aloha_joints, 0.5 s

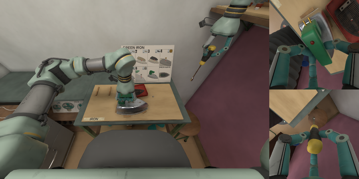R joints 130 39 -126 61 -101 120 -136, 559 -387 336, 0 0 -100, 34 -94 0, 25, tips 0 -19 145, 19 10 146, -18 10 146. L joints 86 20 -80 114 -131 124 49, 406 43 140, -3 1 -100, 100 -2 -3, 19, tips 0 32 134, 7 -8 128, -6 -8 129. Torso joints 385. Base. Camera 106 0 558, 67 0 -75, 0 -100 0
[1.508, 0.357, -1.395, 1.988, -2.291, 2.164, 0.857, 0.13, 0.000, 0.032, 0.134, 0.007, -0.008, 0.128, -0.006, -0.008, 0.129, 2.260, 0.687, -2.196, 1.071, -1.768, 2.094, -2.379, 0.18, 0.000, -0.019, 0.145, 0.019, 0.010, 0.146, -0.018, 0.010, 0.146, 0.385, 0.000, 0.000, 0.000]

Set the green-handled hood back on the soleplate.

[1.476, 0.365, -1.418, 1.995, -2.316, 2.139, 0.866, 0.03, 0.000, 0.006, 0.117, 0.002, 0.011, 0.118, 0.000, 0.011, 0.117, 2.261, 0.688, -2.196, 1.073, -1.768, 2.094, -2.378, 0.07, 0.001, 0.003, 0.132, -0.020, -0.007, 0.116, 0.018, -0.007, 0.119, 0.385, 0.000, 0.000, 0.000]
